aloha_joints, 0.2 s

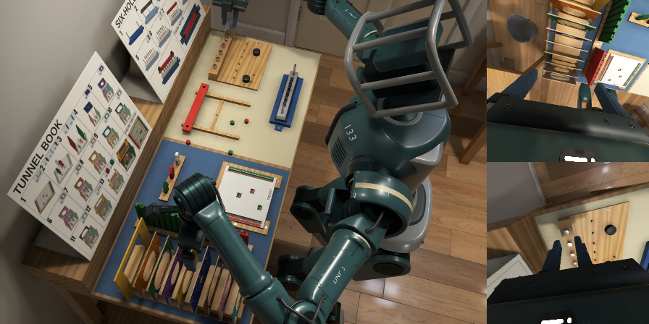R joints 89 50 -92 42 -87 87 -97, 562 -507 899, 1 2 -100, -100 1 -1, 26. L joints 112 72 -85 105 -75 114 -144, 384 372 1084, -1 0 -100, 0 -100 0, 110. Torso joints 349. Base. Camera 223 770 2067, 11 -53 -84, -97 -26 4
[1.955, 1.260, -1.477, 1.835, -1.315, 1.989, -2.507, 1.00, 1.553, 0.866, -1.609, 0.732, -1.514, 1.522, -1.693, 0.24, 0.349, 0.000, 0.000, 0.000]

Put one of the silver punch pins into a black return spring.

[1.954, 1.260, -1.477, 1.835, -1.314, 1.989, -2.508, 1.00, 1.483, 0.829, -1.607, 0.661, -1.511, 1.451, -1.730, 0.24, 0.349, 0.000, 0.000, 0.000]
